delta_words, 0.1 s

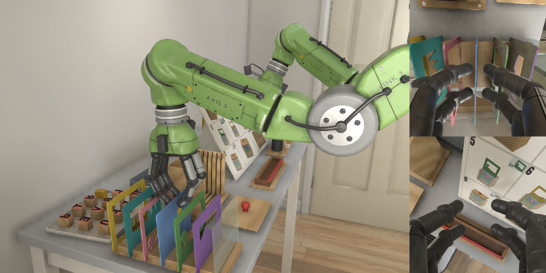R 144 246 1008, -42 91 -5, -11 0 99, 34, tips 18 -25 147, 18 25 147, -18 25 147, -18 -25 147. L -50 309 617, 7 100 -3, 92 -7 -39, 12, tips 18 14 147, 18 -14 146, -18 -14 146, -18 14 146. Base. Camera 427, 0 29 96, 100 -1 0

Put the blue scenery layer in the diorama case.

R right 0 open 1t500500500i500500500m500500500r500500500 L right 0 tipaway 0 close 7t500495500i500505500m500505500r500495500 B500500500
